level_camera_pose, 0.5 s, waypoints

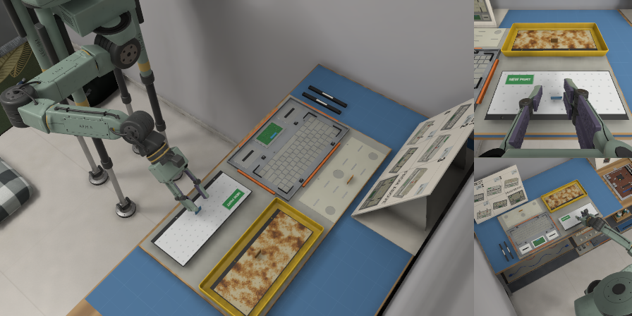R -142 1084 666, 57 69 -45, -63 1 -78, 39. Camera 1165, -3 80 59, 100 3 0
R464771417557569455437501422039

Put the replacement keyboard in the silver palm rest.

R463775415556570455437500422038
